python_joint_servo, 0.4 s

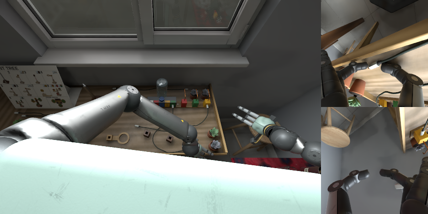R joints 75 94 -125 125 5 -40 14, 442 -459 939, 68 -15 -72, 34 93 12, 21, tips 0 -20 129, 23 103 129, 0 19 131, -23 98 133. L joints 58 -8 -119 87 -43 -42 57, 290 -180 764, 19 -29 -94, 47 87 -17, 27, tips 0 23 127, 23 -103 129, 0 -22 130, -23 -103 129. Torso joints 846. Base. Camera 118 5 1555, 48 6 -87, 12 -99 0
right.servo_j([1.305, 1.647, -2.181, 2.190, 0.095, -0.706, 0.237])
right.gripper.move(0.021)
right.move_thumb(0.000, -0.020, 0.129)
right.move_index(0.023, 0.103, 0.129)
right.move_middle(0.000, 0.019, 0.131)
right.move_ring(-0.023, 0.098, 0.133)
left.servo_j([1.006, -0.145, -2.083, 1.520, -0.758, -0.741, 0.995])
left.gripper.move(0.027)
left.move_thumb(0.000, 0.023, 0.127)
left.move_index(0.023, -0.103, 0.129)
left.move_middle(0.000, -0.022, 0.130)
left.move_ring(-0.023, -0.103, 0.129)
torso.move(0.846)
base.move(0.000, 0.000, 0.000)

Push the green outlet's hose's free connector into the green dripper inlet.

right.servo_j([1.306, 1.649, -2.180, 2.190, 0.092, -0.705, 0.238])
right.move_thumb(0.000, -0.021, 0.129)
right.move_index(0.023, 0.102, 0.129)
right.move_ring(-0.023, 0.102, 0.129)
left.servo_j([1.003, -0.143, -2.090, 1.515, -0.739, -0.735, 0.986])
left.gripper.move(0.015)
left.move_thumb(0.000, 0.019, 0.129)
left.move_middle(0.000, -0.013, 0.130)
left.move_ring(-0.023, -0.103, 0.128)
